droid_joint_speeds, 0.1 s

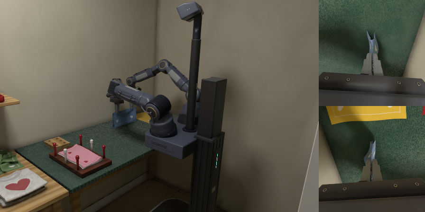R joints -5 60 2 59 -25 65 -72, 626 -157 131, 0 0 -100, -100 1 0, 2. L joints -2 81 55 45 -73 86 -49, 627 0 131, -1 0 -100, 100 -2 -1, 2. Torso joints 572. Base. Camera -713 1190 680, 59 -76 -27, -78 -62 4

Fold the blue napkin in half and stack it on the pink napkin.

[-0.14, -0.31, 0.10, 0.24, -0.04, 0.14, -0.17, 1.00, 0.34, -0.55, 0.06, 0.97, 0.18, -0.03, 0.76, 1.00, 0.000, 0.000, 0.000, 0.00]
